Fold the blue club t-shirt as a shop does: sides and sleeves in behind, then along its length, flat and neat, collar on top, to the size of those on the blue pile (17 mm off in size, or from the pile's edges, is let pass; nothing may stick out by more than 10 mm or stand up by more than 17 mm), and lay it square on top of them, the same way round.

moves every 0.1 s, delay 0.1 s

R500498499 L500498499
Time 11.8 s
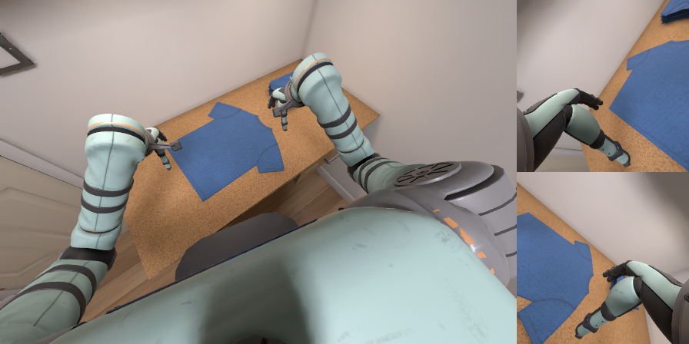C563 R516595352500600500462500592081t513490603i518589604m503590605e576600310 L435601322500600500538500408081t513510603i518411604m503410605e409603253

B500496503
B502485511
L502499499 B504471521
R506501502 B506459530
B508450536
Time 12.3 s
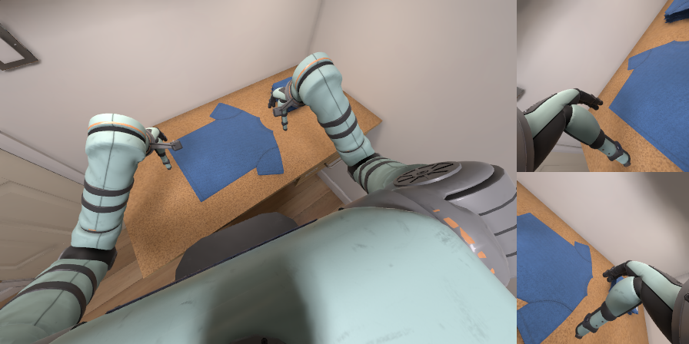C563 R517594352501600500462500592081t513490603i518589604m503590605e578600310 L436601322501600500538500408081t513510603i518411604m503410605e411603255

B509444540
B508442541
B508446540
B507453535
B506463527
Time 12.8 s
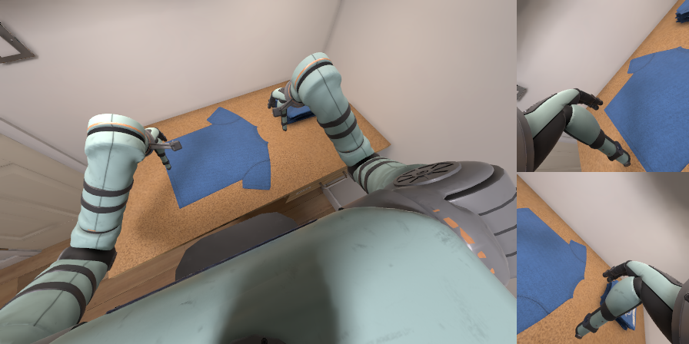C563 R515595352499600500462500592081t513490603i518589604m503590605e573600307 L434601321500600500538500408081t513510603i518411604m503410605e406603252

B504475518
B501489508
hold
hold
hold
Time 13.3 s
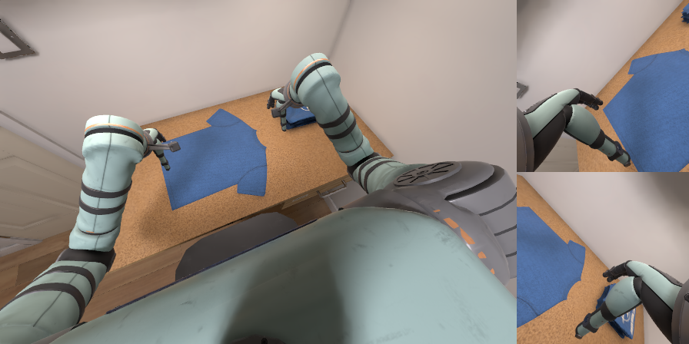C563 R515595351500600500462500592081t513490603i518589604m503590605e575600310 L434601321500600500538500408081t513510603i518411604m503410605e408603252

hold
hold
hold
hold
hold
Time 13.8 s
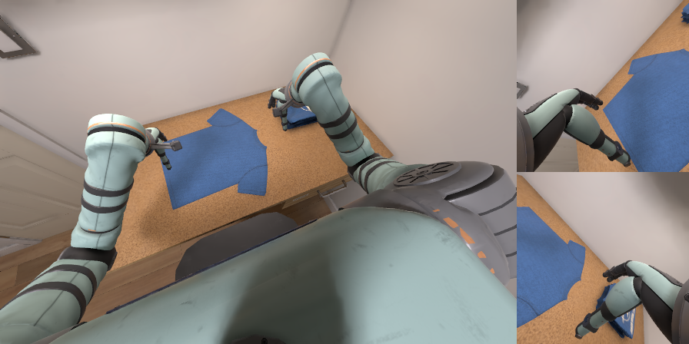C563 R516595351500600500462500592081t513490603i518589604m503590605e575600309 L435601321500600500538500408081t513510603i518411604m503410605e409603253

hold
R499500497 L499500498
R499503495t500502501i500498501m500498500 L499502497t500498501i500502501m500502500
R498507492t500507502i500496501 L498506495t500493502i500504501
R496511489t500502501i500498501m500498500 L497509494t500498501i500502501m500502500
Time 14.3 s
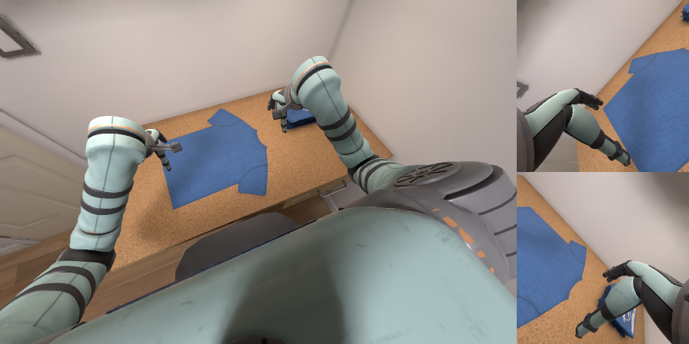C563 R516596350500600500462500592081t513491604i518588605m503589605e576601309 L434602321500600500538500408081t513509604i518412605m503411605e409603252

R495516485t500505501i500498501 L495513491t500495501i500502501
R494520481500499500500t500513502i500492502m500496501 L494517489500499500500t500487502i500508502m500504501
R493523478t500504500i500496500m500495500 L493520488t500496500i500504500m500505500
R492524477i500499499 L492521488i500501499
R492525477t500497498i500504498m500496499 L492522488t500503498i500496498m500504499
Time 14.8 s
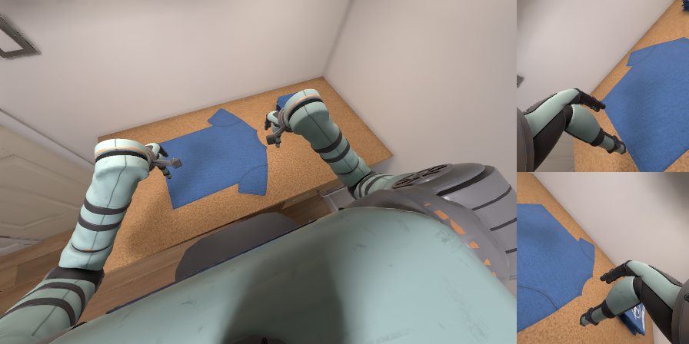C563 R512608341500600500461500592068t513501606i518579607m503584606e577607299 L431612316500600500539500408068t513499606i518421607m504416606e405605243

R492526477500499500500t500501499i500501498m500495500 L492522488501499500500t500499499i500499498m500505500
R493526477t500504500i500497498m500495500 L493522487t500496500i500503498m500505500
R493526477500499500500t500505500m500495500 L493522487500499500500t500495500i500505498m500505500
R492526477t500505500i500494499m500495500 L493522488t500495500i500506499m500505500
R493525478t500505500m500495500 L493522488t500495500m500505500
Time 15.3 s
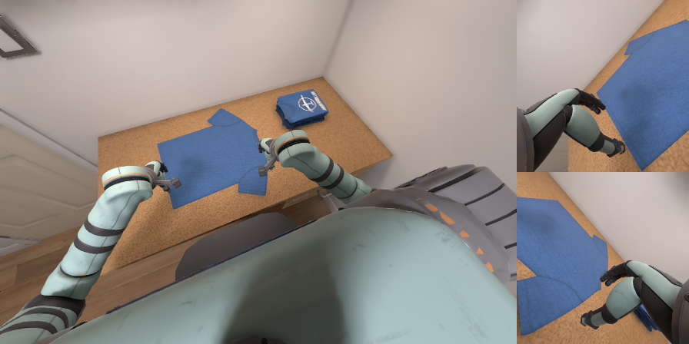C563 R508623329500600500460500592060t513503605i517575605m504577605e580611287 L427625310500600500540500409060t513497605i517425605m504423605e400606229

R494524479t500505500i500495500m500495500 L493520489t500495500i500505500m500505500
R494522481500499500500t500505500i500495500m500495500 L494518490500499500500t500495500i500505500m500505500
R495517484t500504500m500495500 L495515491t500496500m500505500
R497513488t500505500i500496500m500498500 L497510493t500495500i500504500m500502500
R498508492t501518498i500488499m500494499 L498506495t501482498i500512499m500506499e496497494
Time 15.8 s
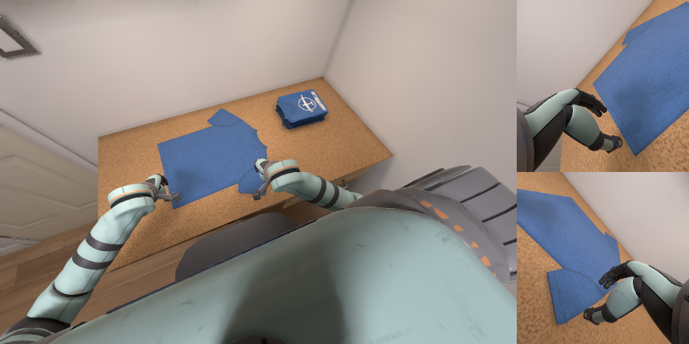C563 R505635319501600500459500591046t513510605i517568605m504569605e583613279 L424636305500600500541500409046t513490605i517432605m504431605e398605220

R499504494t500502500i500498500m500499500 L499504497t500498500i500502500m500501500e496497497
R499501497t500497500i500502500m500499500 Lt500503500i500497500m500501500
R500500499
hold
hold
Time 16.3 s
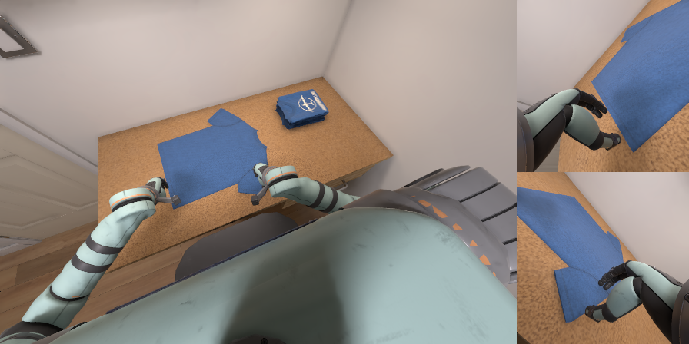C563 R504638317500600500459500591041t513513604i517566605m504567605e583613278 L423638304500600500541500409041t513487604i517433605m504433605e396604218

Ri500501500
hold
R501497499 L500498499
L500497499
L501497499
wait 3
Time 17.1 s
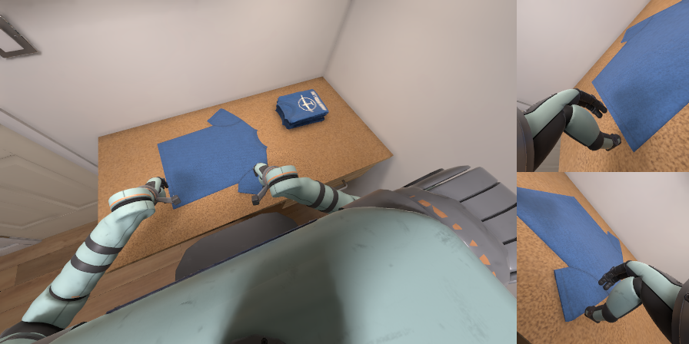C563 R504637317500600500459500591042t513512604i517567605m504567605e583613277 L423637304500600500541500409042t513488604i517433605m504433605e396604218

R500500500 L500501499i500501500
R499503500t500501500i500499500m500498500 L500503500t500499500i500502500m500501500
R499507499t500505500i500497500m500499500 L500507500t500495500i500503500
R498511499t500502500i500498500m500498500 L501511500t500498500i500502500m500502500
R498514500500499501500t500506500i500496500m500498500 L501514499t500494500i500504500
R498515500t501514497i500491498m500495499 L501515499500499500500t501486497i500509498m500505499
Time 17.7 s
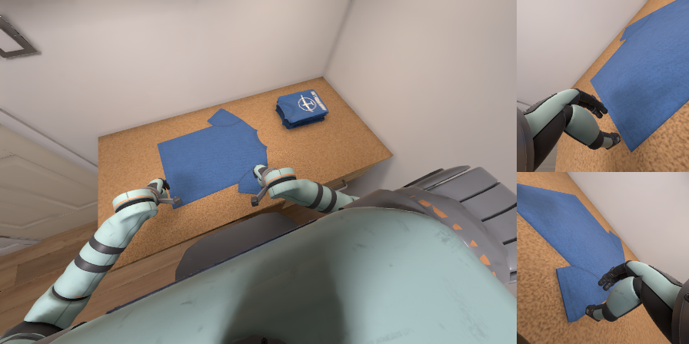C563 R503641317500600500459500591038t513515604i517565605m504566605e584613278 L423641304500600500541500409038t513485604i517436605m504434605e397604218

R498515500t500501500i500499500m500500501e502498505 L501515500t500499500i500501500m500501500
R497515500t500507499i500495500m500497500e501499505 L501515500t500493499i500505500m500504500
R498514500t499494501i500502501m500499500 L500514500t499506501i500497501m500501501
R498512500t500496501m500498500 L500512500t499504501i500499501
R498508499 L501508499
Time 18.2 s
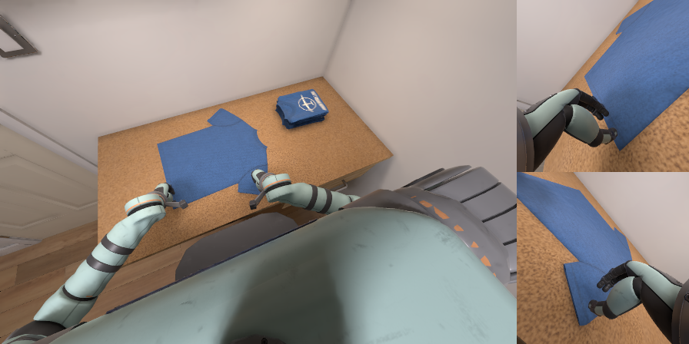C563 R502650317500600500458500591025t513522604i517559605m504562605e584612279 L423650304500600500542500409025t513478604i517441605m504439605e398606217

R499504499t500498500 L501504499m500501500
L500501499
hold
hold
hold
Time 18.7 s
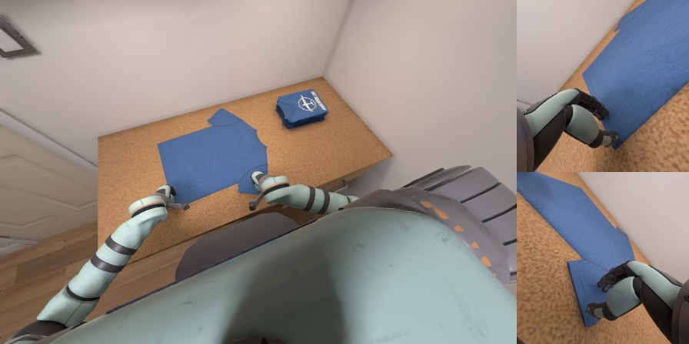C563 R501653317500600500458500591031t513518604i517561605m504561605e584612279 L423653304500600500542500409031t512482605i517439606m504439605e399606216

R500499500 L501499500
R500500500 L501500500
R501500499 L500501500
R501500499 L500501499
L500501499
L500501499
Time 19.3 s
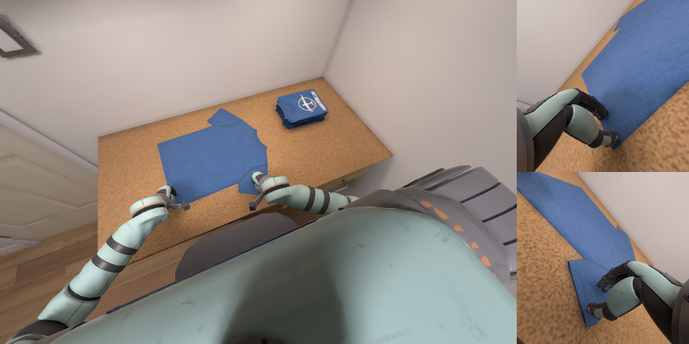C563 R501653317500600500458500591031t513518604i517561605m504561605e584612279 L423654304500600500542500409031t512482605i517439606m504439605e399606216

R500500500 L500501500
L500501500
R500500499 L501501499
L501501499
L500501499
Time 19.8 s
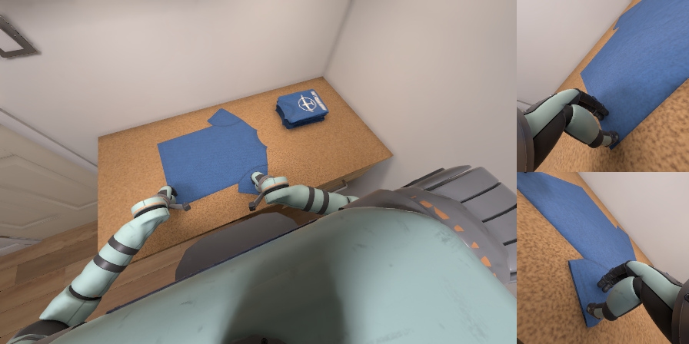C563 R501654317500600500458500591031t513518604i517561605m504561605e584612279 L423656304500600500542500409031t512482605i517439606m504439605e400606216

R501500500 L500501499
L501502499
Li500500499
Lm500499500
Lt501500500i501500500
Li501500500
R500500499 L500501500
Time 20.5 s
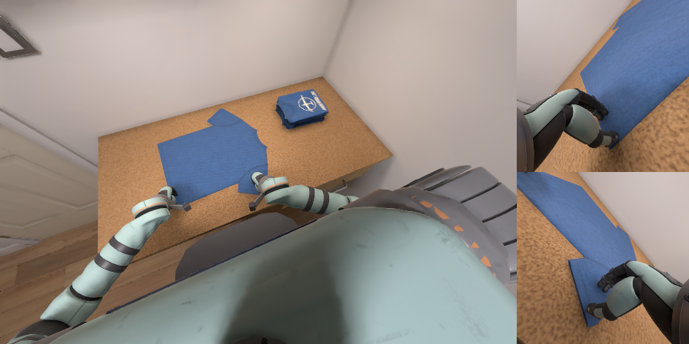C563 R501654318500600500458500591031t513518604i517561605m504561605e584612280 L423656304500600500542500409031t512482605i518439605m504439605e400606216

R500503499 Lm499500501
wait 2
R500499500
L500502499
R500500500 Lm500499501
Li500499501m500498501
R500500500t500505500i500497500m500498500 L500501499t501498499m501500500
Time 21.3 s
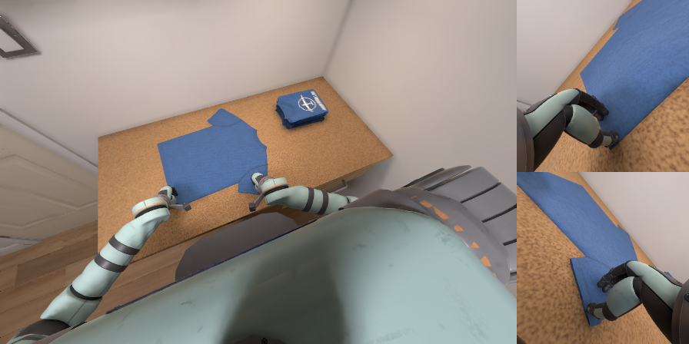C563 R501656318500600500458500591031t513517604i517561605m504561605e584612279 L423656304500600500542500409031t512483605i518439605m503440605e399606217

R500500501t501519495i500488497m500494498 L500501500t501487497i499506499m500504499
R499500501t503531489i500480494m500489497 L499502501t502475493i499515496m500509498
R499500501t504534483i499477491m500486495 L499502501t504466485i499523491m500513495
R500500501t503523488i499484493m500489496 L500501500t504472485i500522491m501513495
R500500501t503517491i500485494m500493498 L500500500t503481489m501510497
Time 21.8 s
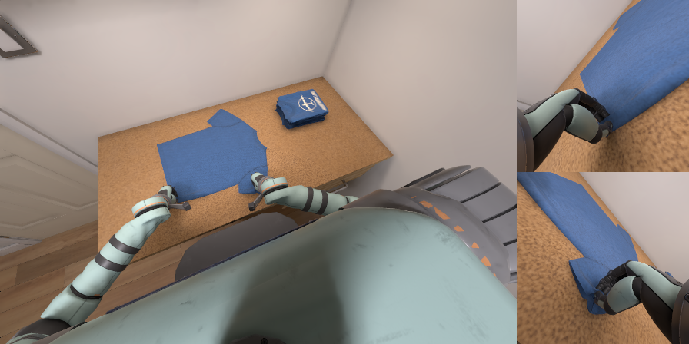C563 R501656318500600500458500591000t514538599i517548602m504550602e584612279 L423656305500600500542500409001t514462599i517450603m503447603e400606217

R500499501t504519490i501482493m500494499 L500500501t502480489i499517493
R499500501 L500500501t501479488i496517493m500509497
Rt503520489i497481491m501493498 L500500501t500478488i494517493m500507498
R500500501t502517491i496483493m501494498 L500501502t501477486i493518492m500506498
R499501502t503521488i496481491m500492498 L499501502t501476486i494520491m500507498
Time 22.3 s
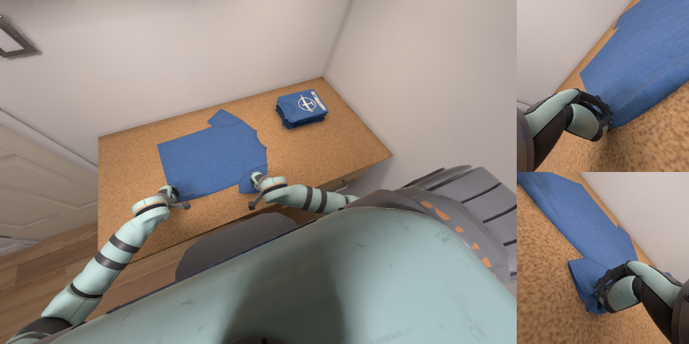C563 R500656319500600500458500591000t514541599i520547603m503546602e583612280 L423656305500600500542500409000t517461600i523451603m504454601e400606218

Ri497480490m500492497 Li496521490
R499501502t504524485i497479489m500491496 L498502501t504476485i499523489m500507497
R499501503m501491496 L498502502t504475485m501508497
Rt504524485i497478488 L498502502i499523489m501508497
Rt505525485i498477488 Lt504474484
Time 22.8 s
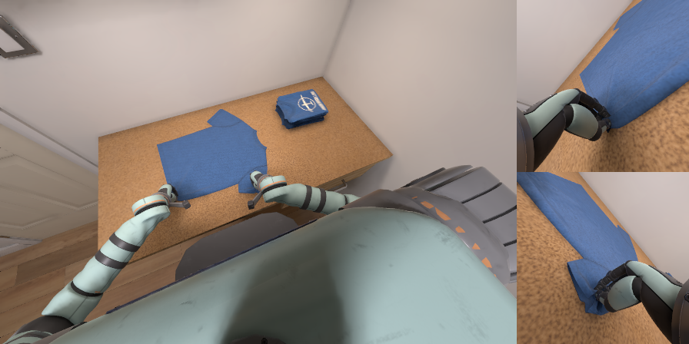C563 R500656320499600500458500591000t513540600i518547604m503544603e583612281 L422656306500600501542500409000t513461600i518450604m504455602e399606219

Li498524488
Rt504525484m501491495 Lm500509496
Rm501490495 Lt504473483
Rt504526483
Li497524488
Rt504526483
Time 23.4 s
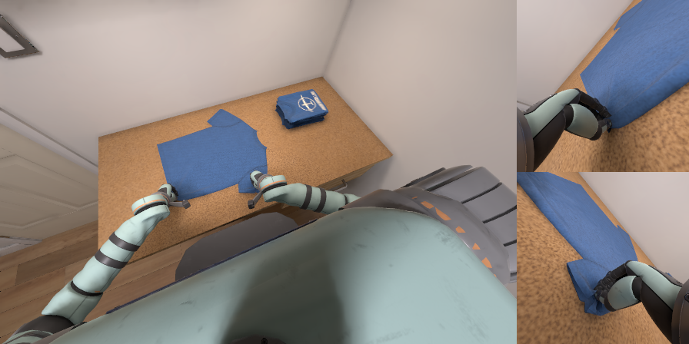C563 R500656320499600500458500591000t514540601i518547605m507545604e583612282 L422656307500600501542500409000t514462601i519451605m504456603e399606219

Ri497477487 Lm500509495
Lt504472482i497524487
R500501501
R499499502 L499502501
R499497503499499499500 L499501502498500500500
R498493504498499499500 L499500502
R497489506497500498500 L499498502497500499500
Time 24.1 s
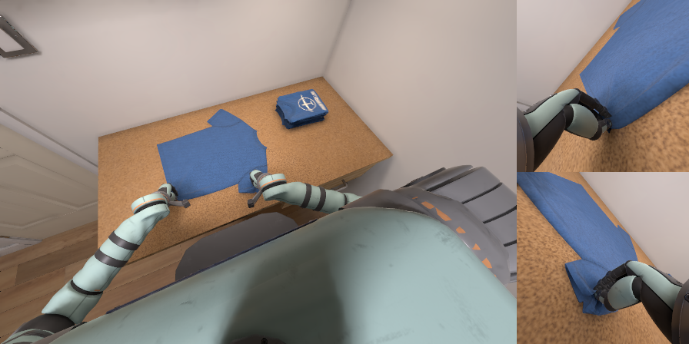C563 R500655320500600499457501590000t514540601i519546605m507545604e582612282 L422656307500600499542499409000t514462601i519451605m503456603e399606219

R496486507497500498500 L499496502496500498500
R496482509496500498500 L498494503496500498500
R495478511495501498500 L498493504495499498500
R493476514495500498500 L498492504495499498500i497525487
R491476517495500497500e478500518 L498491505494500497500
